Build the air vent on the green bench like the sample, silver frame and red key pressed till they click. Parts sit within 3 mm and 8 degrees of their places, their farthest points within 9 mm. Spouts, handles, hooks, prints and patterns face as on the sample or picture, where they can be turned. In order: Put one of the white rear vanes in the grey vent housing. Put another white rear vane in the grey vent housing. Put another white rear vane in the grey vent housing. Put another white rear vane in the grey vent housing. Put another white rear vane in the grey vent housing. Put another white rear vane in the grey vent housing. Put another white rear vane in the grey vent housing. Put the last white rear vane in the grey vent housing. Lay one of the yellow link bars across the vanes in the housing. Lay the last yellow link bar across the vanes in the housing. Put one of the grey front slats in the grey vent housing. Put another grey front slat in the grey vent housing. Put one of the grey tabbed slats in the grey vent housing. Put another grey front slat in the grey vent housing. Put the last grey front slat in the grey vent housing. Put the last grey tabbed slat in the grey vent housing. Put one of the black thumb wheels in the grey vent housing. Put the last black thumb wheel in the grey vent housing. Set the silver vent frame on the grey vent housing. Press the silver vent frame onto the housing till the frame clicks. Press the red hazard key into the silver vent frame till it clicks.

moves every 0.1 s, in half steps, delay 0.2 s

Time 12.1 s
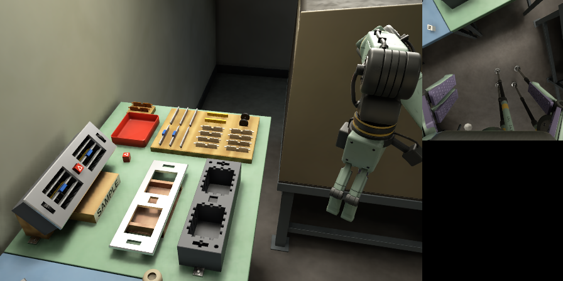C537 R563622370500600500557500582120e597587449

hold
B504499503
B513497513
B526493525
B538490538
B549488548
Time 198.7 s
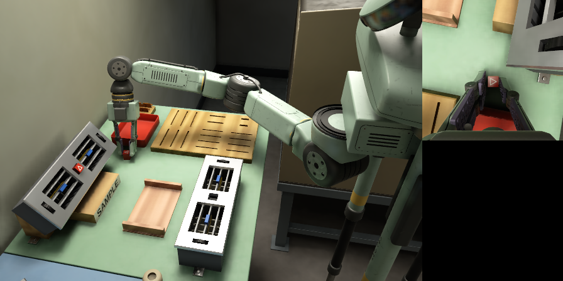C537 R430672467500593464400500500025e518635486

R499500498515500499500
R500498496521500501500
R499496494527500500500
R500498496531500500500
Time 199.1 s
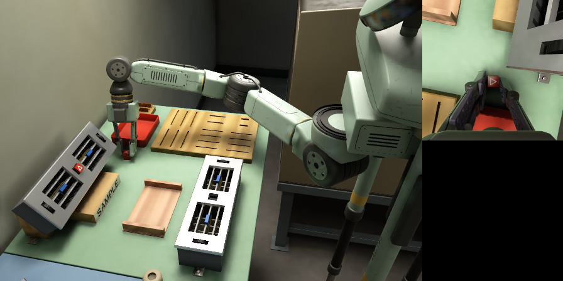C537 R430672467500596472400500500025e518633486

R500498496531500500500e496468495
R501498497527500500500
R501496497518500500500
R499500498511500499500
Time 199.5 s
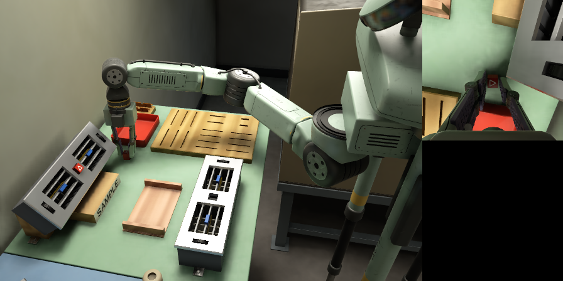C537 R430672466500600493400500500025e518627485

hold
hold
hold
R500500500500500500475
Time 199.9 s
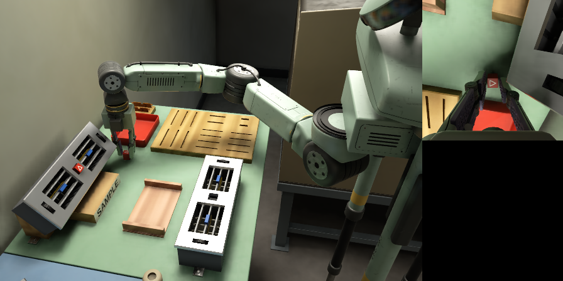C537 R430671465500600500400500500025e517626485

hold
hold
hold
hold
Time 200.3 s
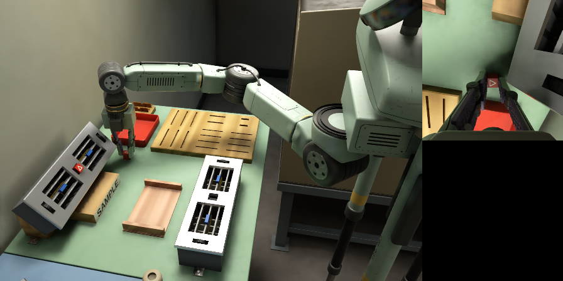C537 R430671465500600500400500500019e517626485

hold
hold
hold
R500494500
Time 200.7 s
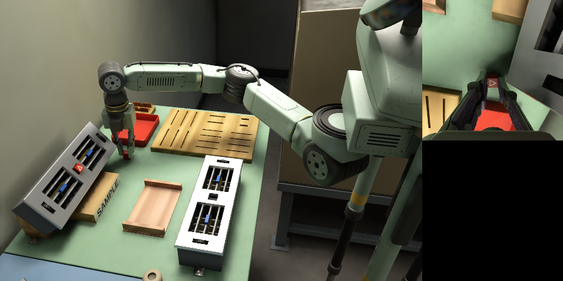C537 R430671465500600500400500500019e517626485

R500482500
R504458498
R506432495
R517416485e511440495
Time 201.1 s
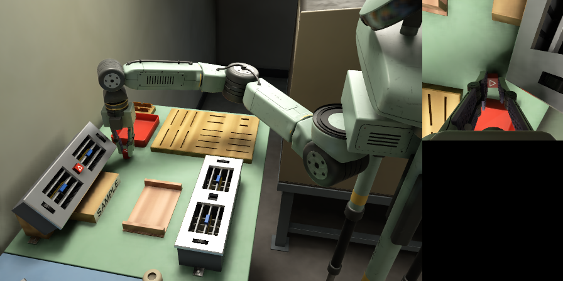C537 R430667465500600500400500500019e517624484

R534412470e523424498
R553430454500502500500e535442507
R569456437500506500500e541466516
R579480430499508498500e541484520
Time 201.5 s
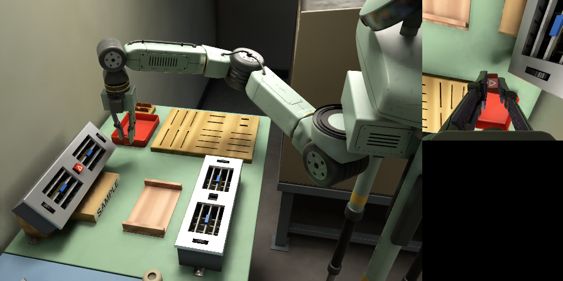C537 R437650459499600500400499500019e521612484

R582494426499508498500e538492519
R582500426497508499500e535494516
R584502426496508497500e531496514
R584500426498508496500e527490509
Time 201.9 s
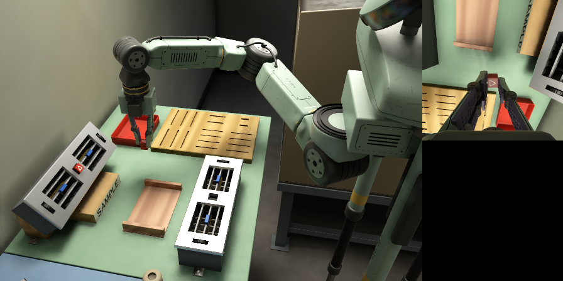C537 R454648444499600501400499506019e530609488

R586500425499510498500e522486505
R586500425499510498500e519484502
R586502425497508499500e516486501
R583500424497508499500e512480497
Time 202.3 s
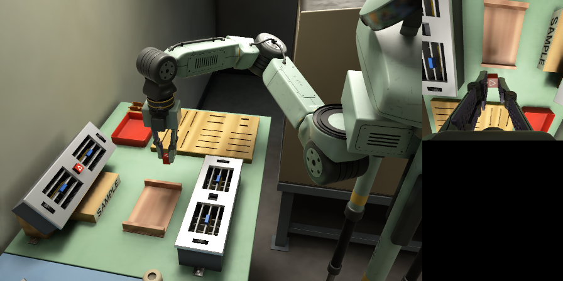C537 R474648427499600501401499513019e535606490

R583500424499508498500e497488495
R582504426499508498500e488494493
R576508432e487492491
R557512448e489490492
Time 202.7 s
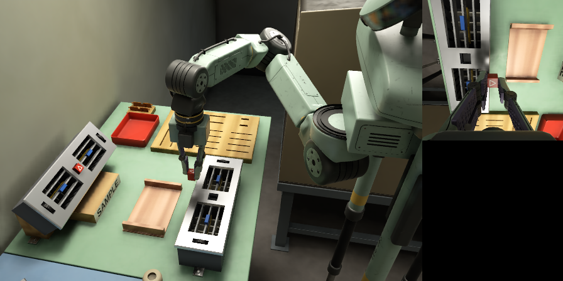C537 R489648413499600501402499518019e536602489

R535518467
R517516485
R506510495
hold
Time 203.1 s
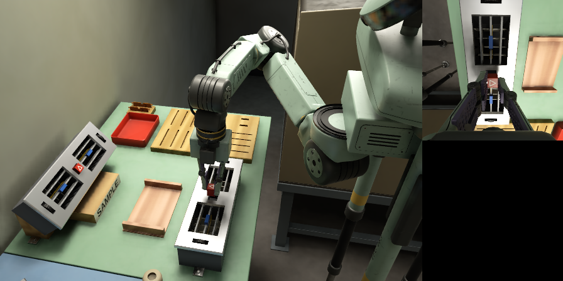C537 R498651406500600500402500519019e534601487

hold
hold
R500502500
R499504498500502500500
R499508498
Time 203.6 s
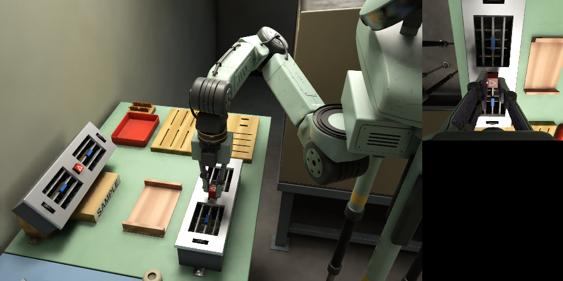C537 R498652405500600500402500519019e534601487

R500512500
R500512500
R500512500
R500512500
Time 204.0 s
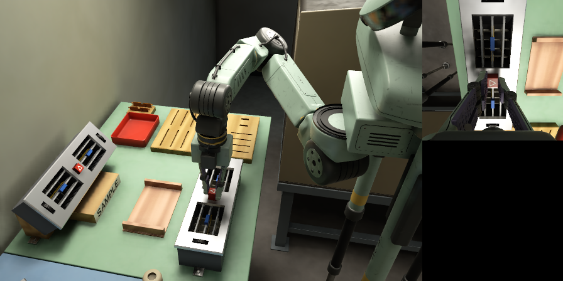C537 R498654405500600500402500520019e534602488

R500510500
R500510500
R500512500
hold
R500512500
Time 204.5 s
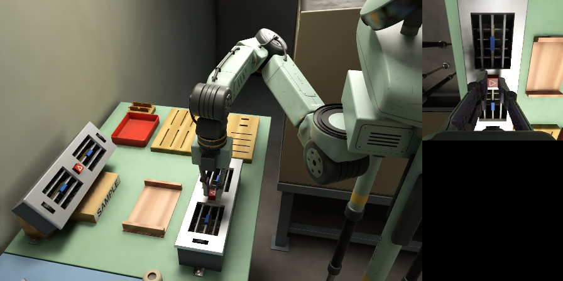C537 R498655405500600500402500520019e533603488

hold
hold
R499514498
R499516498
R499520498
R499524498
R499526498500500500500
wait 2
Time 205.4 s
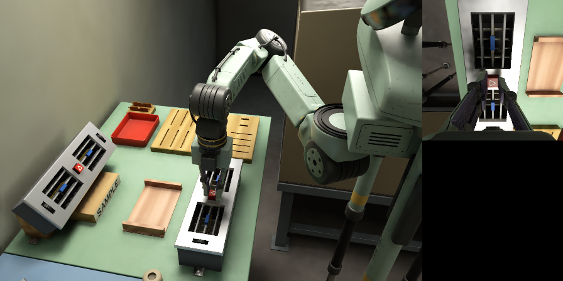C537 R498656405500600500402500520019e533604488

R499508498
R499504498
R499500498e504494498
R499498498
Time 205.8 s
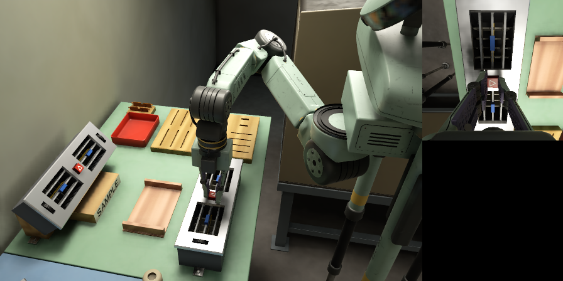C537 R498656405500600500402500520019e533604488

hold
hold
R499498498500500500510
R499498498500500500508
hold
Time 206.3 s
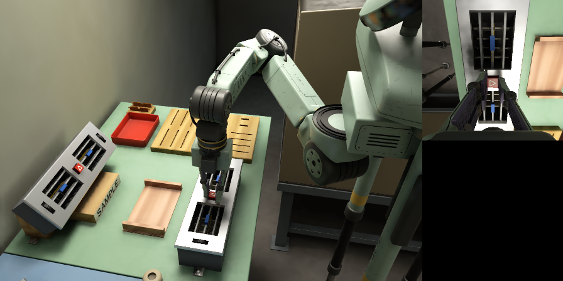C537 R498656405500600500402500520019e534603488

hold
R500494500
R500484500
R501466502
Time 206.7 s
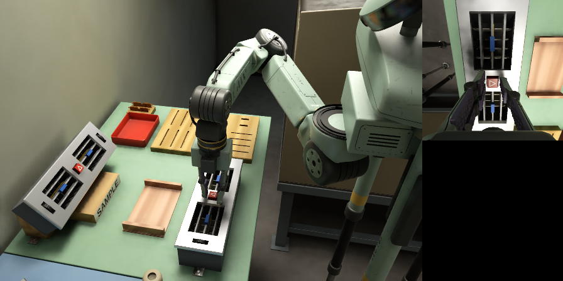C537 R498656405500600500402500520027e534603488

R501444502
R501422506e512472492
R502408513e516468492
R504408518500500500540e519470493
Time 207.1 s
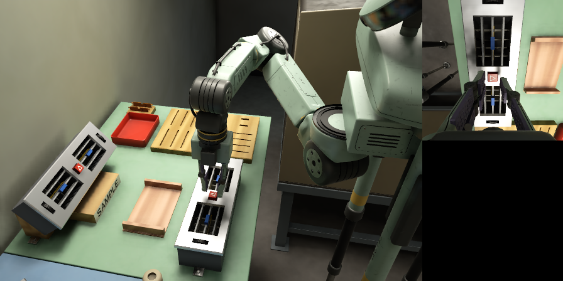C537 R498645406500600500402500520027e535599487

R504414518500500500540e515476495
R503434516499500498540e513480494
R502456513501500497538
R502478508
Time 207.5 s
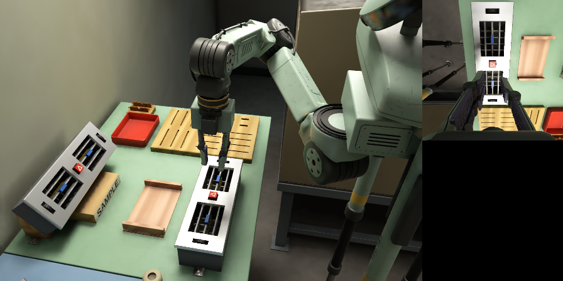C537 R498629409499600499402499520036e538594486

R501492502
R500498500
hold
hold
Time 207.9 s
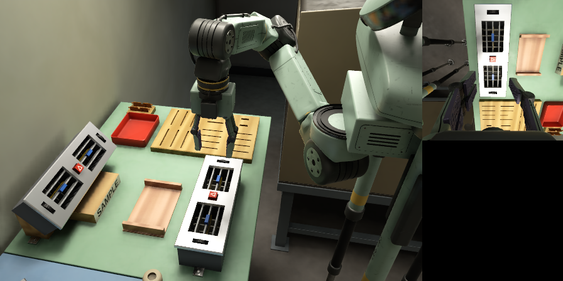C537 R499624410500600500402500520070e539593485

hold
hold
hold
hold
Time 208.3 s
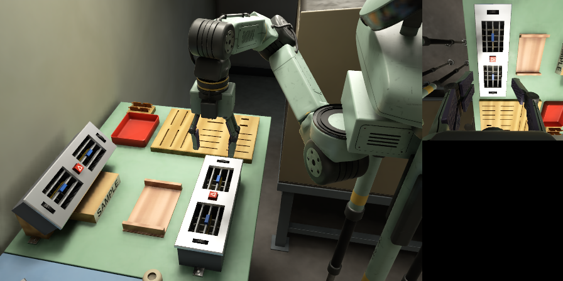C537 R499624410500600500402500520070e539593485

hold
hold
hold
hold
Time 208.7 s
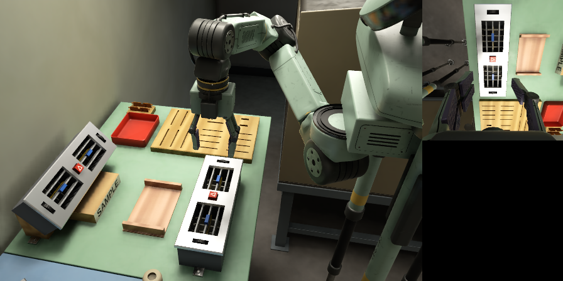C537 R499624410500600500402500520070e539593485

done
